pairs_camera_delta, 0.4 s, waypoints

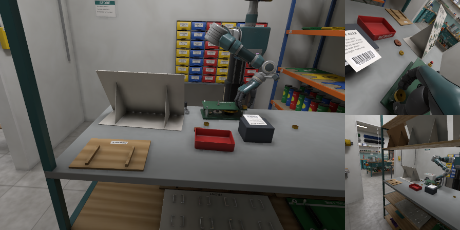R 387 -49 1093, -2 92 38, -98 6 -20, 35, tips 15 22 124, 24 71 125, 7 72 126, -10 40 66, -21 40 59. Base. Camera 455, 2 -92 -39

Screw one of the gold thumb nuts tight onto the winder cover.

position x=+1 y=+0 z=+0 rotation rx=+0.9 ry=-47.5 rz=-19.9 grip=-1 thumb thumb_x=+1 thumb_y=+0 thumb_z=+0 index index_x=+0 index_y=-1 index_z=+0 middle middle_x=-1 middle_y=-1 middle_z=+0 little little_x=+0 little_y=+0 little_z=+0 | base forward=+0 left=+0 turn_left=+0.0
